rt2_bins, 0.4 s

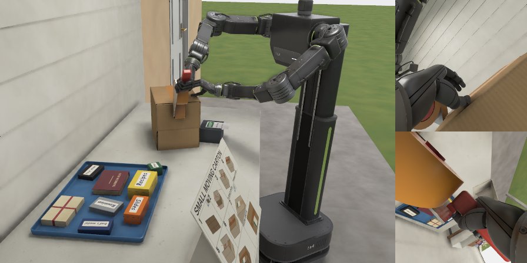R 700 23 341, 94 4 -34, -29 60 -74, 0, tips 30 53 87, 16 27 65, 5 25 64, -7 22 63, -19 24 63. L 535 -167 256, 73 -43 -53, -46 27 -85, 19, tips 14 -24 104, 17 -56 105, 3 -56 105, -10 -56 102, -23 -58 92. Base. Camera 1218 1291 746, -41 -82 -40, -90 44 1

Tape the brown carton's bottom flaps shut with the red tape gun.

0 125 116 139 151 123 129 255 128 128 128 128 128 128 128 128 128 128 128 128 128 128 128 128 127 128 128 128 128 131 127 128 128 128 128 128 128 128 128 128 128 128 128 128 128 128 128 128
